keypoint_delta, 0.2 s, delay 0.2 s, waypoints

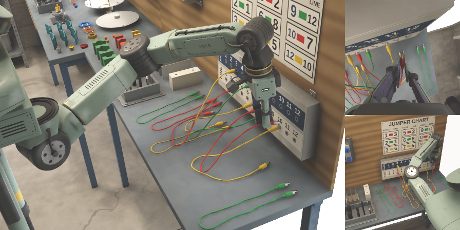R 189 651 902, 13 99 1, 11 0 -99, 11. Base. Camera 829, -5 56 83, 100 9 0

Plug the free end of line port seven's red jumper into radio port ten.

R501488524493500498502500522 B500500500
